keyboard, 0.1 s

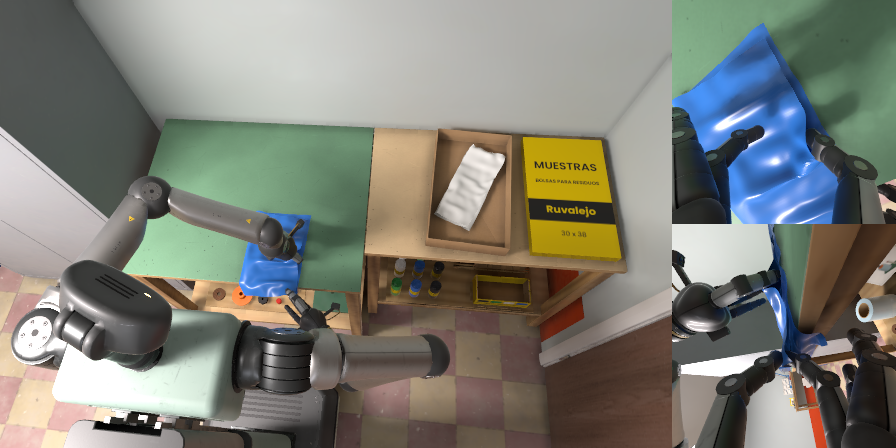R -224 1329 397, -64 7 77, -1 100 -10, 0, tips 0 -9 146, 23 77 145, 0 4 148, -23 78 145. L -233 1320 547, 3 94 33, 70 21 -68, 45, tips 0 32 145, 23 -102 130, 0 -30 146, -23 -103 129. Base. Camera 2150, -6 90 43, 100 6 0

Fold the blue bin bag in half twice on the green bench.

R> f1 s1 L> d2 w8 x1
